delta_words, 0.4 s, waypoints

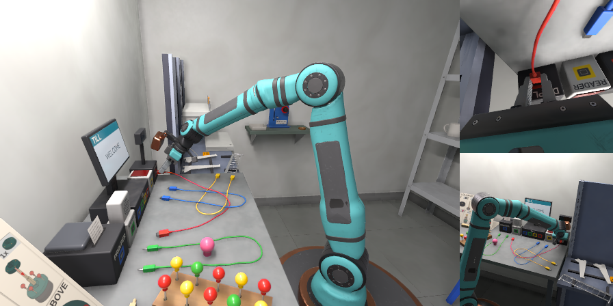R -294 436 967, -62 78 -8, 12 0 -99, 19. Camera 1249, 1 34 94, 100 -3 0

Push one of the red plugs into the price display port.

R left 12 up 1 near 1 tipleft 1 close 19
